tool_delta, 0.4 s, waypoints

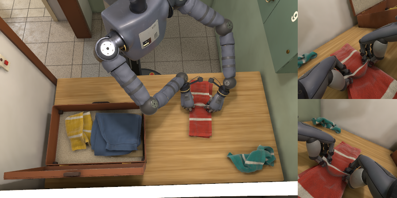R 247 1379 470, 32 95 -3, 6 -6 -100, 3, tips 16 35 124, 22 52 126, 3 55 126, -13 47 121, -27 49 110. L 332 1378 461, -29 96 4, 30 5 95, 4, tips 15 -32 125, 22 -50 125, 4 -51 126, -13 -45 121, -28 -49 109. Base. Camera 1402, -2 94 35, 100 2 0

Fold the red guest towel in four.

R503501485500499500497t506546473i497472485m502486493r500500500l500500500 L502500486499500500496t507453474i496527485m502516491r501504498l500499500 B500500500
